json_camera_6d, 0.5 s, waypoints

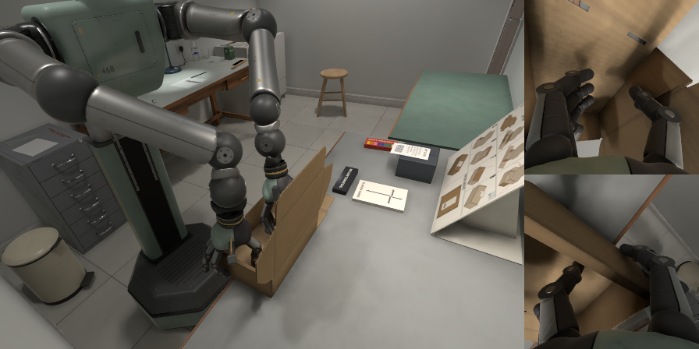R -70 221 708, 0 82 57, -98 10 -15, 104, tips 0 -52 147, 23 20 147, 0 70 147, -23 48 147. L 69 140 758, 21 94 26, 95 -14 -29, 52, tips 0 36 145, 23 -34 147, 0 -34 147, -23 -35 147. Base. Camera 1388, -9 -81 -58
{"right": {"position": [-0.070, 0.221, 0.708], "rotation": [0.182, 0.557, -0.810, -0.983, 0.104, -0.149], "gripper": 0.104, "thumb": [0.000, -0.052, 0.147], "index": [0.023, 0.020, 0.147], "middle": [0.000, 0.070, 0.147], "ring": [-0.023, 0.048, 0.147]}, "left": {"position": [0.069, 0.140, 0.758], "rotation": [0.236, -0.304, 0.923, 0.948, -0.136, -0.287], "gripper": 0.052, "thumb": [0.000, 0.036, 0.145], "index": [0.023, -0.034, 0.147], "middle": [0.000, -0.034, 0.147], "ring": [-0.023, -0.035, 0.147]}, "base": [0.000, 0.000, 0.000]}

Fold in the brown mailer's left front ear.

{"right": {"position": [-0.073, 0.228, 0.714], "rotation": [0.185, 0.560, -0.807, -0.982, 0.074, -0.174], "gripper": 0.086, "thumb": [0.000, -0.046, 0.143], "index": [0.023, 0.014, 0.144], "middle": [0.000, 0.069, 0.146], "ring": [-0.023, 0.048, 0.147]}, "left": {"position": [0.055, 0.089, 0.742], "rotation": [0.014, -0.269, 0.963, 0.979, -0.194, -0.068], "gripper": 0.052, "thumb": [0.000, 0.036, 0.145], "index": [0.023, -0.034, 0.147], "middle": [0.000, -0.035, 0.147], "ring": [-0.023, -0.035, 0.147]}, "base": [0.000, 0.000, 0.001]}
